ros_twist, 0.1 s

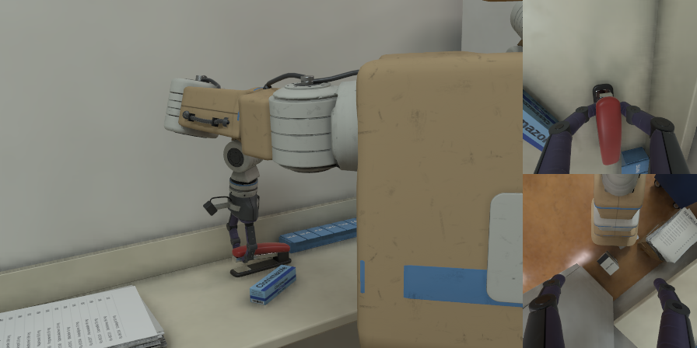R 282 -22 1087, -8 -2 -100, 0 100 -2, 126, tips 0 -74 146, 0 74 147. L 449 517 938, 15 14 -98, 69 69 21, 22, tips 0 20 146, 0 -19 146. Camera -604 152 1356, 94 28 -21, 27 -96 -5

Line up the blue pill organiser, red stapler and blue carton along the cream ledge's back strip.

right_twist: {linear: {x: 0.000, y: 0.000, z: 0.000}, angular: {x: 0.00, y: 0.00, z: 0.00}}
right_gripper: {position: 0.126}
right_thumb: {thumb_x: 0.000, thumb_y: 0.000, thumb_z: 0.000}
right_index: {index_x: 0.000, index_y: 0.000, index_z: 0.000}
left_twist: {linear: {x: 0.004, y: 0.001, z: 0.000}, angular: {x: 0.00, y: 0.00, z: 0.00}}
left_gripper: {position: 0.007}
left_thumb: {thumb_x: 0.000, thumb_y: 0.000, thumb_z: 0.000}
left_index: {index_x: 0.000, index_y: 0.000, index_z: 0.000}
